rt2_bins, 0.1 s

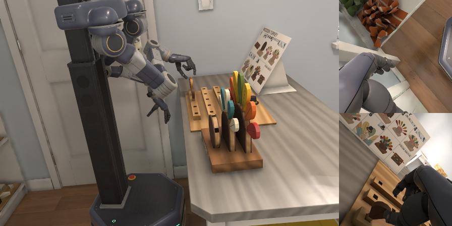R 329 199 874, 37 -8 -92, 92 18 35, 19, tips 15 23 125, 15 71 126, 6 43 74, -10 40 66, -21 39 60. L 92 360 562, -42 0 -91, -91 0 42, 96, tips 15 12 123, 21 -106 124, 4 -106 125, -13 -107 122, -28 -104 102. Base. Camera 469 -1275 1310, -17 90 -40, 99 13 -11

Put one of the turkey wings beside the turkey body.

0 128 128 125 128 128 128 211 128 130 128 128 126 128 128 128 128 128 128 128 128 128 128 128 128 128 128 128 128 0 128 128 128 128 128 128 128 128 128 128 128 128 128 128 128 128 128 128
